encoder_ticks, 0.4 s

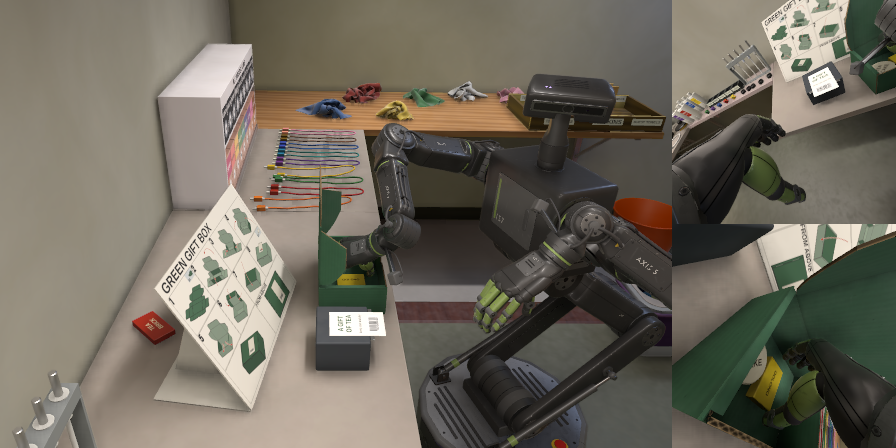R joints 108 1 -114 84 75 -101 84, 508 -56 39, -16 -52 -84, 96 -29 0, 85, tips 15 -3 124, 21 97 125, 4 97 126, -12 97 122, -27 95 107. L joints 137 91 -100 129 92 -87 39, 356 344 179, 2 -7 -100, -100 2 -2, 84, tips 15 3 125, 21 -96 126, 4 -96 125, -13 -96 122, -27 -94 108. Torso joints 237. Base. Camera 911 998 804, -29 -83 -49, -95 32 2
3278,2054,753,2998,2905,901,3002,85,15,-3,124,21,97,125,4,97,126,-12,97,122,-27,95,107,3603,3082,916,3513,3097,1062,2495,84,15,3,125,21,-96,126,4,-96,125,-13,-96,122,-27,-94,108,237,0,0,2048

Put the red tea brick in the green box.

3376,2111,818,3069,2962,852,2978,85,15,-3,124,21,98,125,4,97,126,-12,97,122,-28,98,106,3604,3080,916,3513,3098,1060,2496,84,15,3,124,21,-96,126,4,-96,125,-13,-96,122,-28,-97,106,237,0,0,2048
